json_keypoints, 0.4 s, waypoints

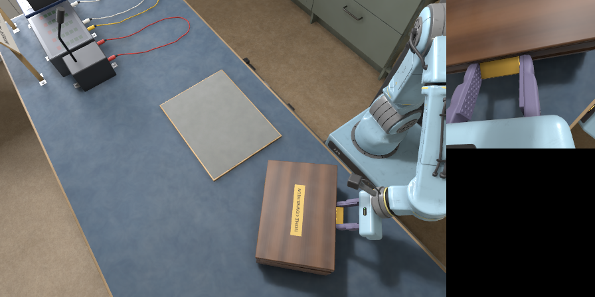R 443 138 117, 49 -48 -73, -70 -71 0, 44. Camera 760 185 890, -20 -41 -89, -83 56 -7
{"arm": {"points": [384.1, 195.3, 204.3, 465.2, 160.6, 116.9, 420.4, 115.1, 116.7]}}

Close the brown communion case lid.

{"arm": {"points": [380.5, 198.3, 187.6, 459.1, 161.7, 99.7, 418.5, 120.4, 99.6]}}
